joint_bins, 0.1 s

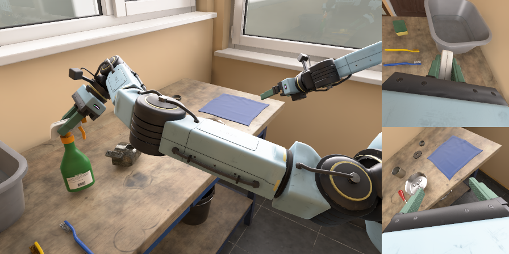R joints 128 1 -127 92 -112 40 -82, 570 75 197, 75 26 -61, 27 -96 -8, 110. L joints 119 63 -124 54 51 -99 95, 392 765 225, -32 75 -58, 92 39 -1, 24. Torso joints 269. Camera -270 520 580, 86 -13 -50, -15 -99 -1

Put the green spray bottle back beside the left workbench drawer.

128 128 128 128 128 128 128 254 123 127 129 121 129 133 126 0 128
